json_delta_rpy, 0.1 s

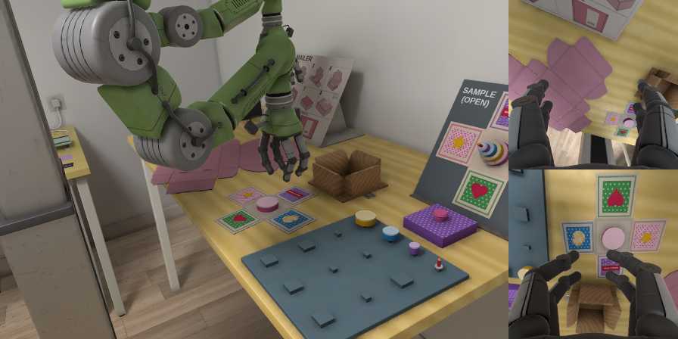R 380 -58 110, 1 1 -100, -14 99 1, 39, tips 19 -28 146, 18 28 146, -18 28 146, -18 -27 146. L 575 273 249, 0 0 -100, 31 -95 0, 126, tips 18 74 147, 18 -74 147, -18 -74 147, -18 74 147. Base. Camera -49 -779 476, 40 83 -39, 87 -48 -10

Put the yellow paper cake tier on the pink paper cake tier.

{"right": {"position": {"x": 11.4, "y": -21.7, "z": 0.1}, "grip": 0.32}}
